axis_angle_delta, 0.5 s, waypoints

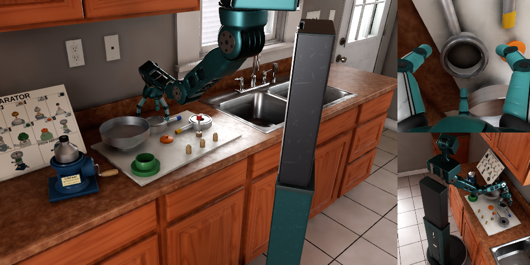R 541 -361 89, 0 0 -100, -23 97 0, 127, tips 0 -72 153, 62 36 152, -62 36 153. Base. Camera -73 959 752, 26 -85 -46, -96 -29 1

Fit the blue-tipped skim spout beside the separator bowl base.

position: 0.0 0.2 -3.5; gripper: 12.7; thumb: 0.0 0.0 0.0; index: 0.0 0.0 0.0; middle: 0.0 0.0 0.0
base: 0.0 0.0 0.0
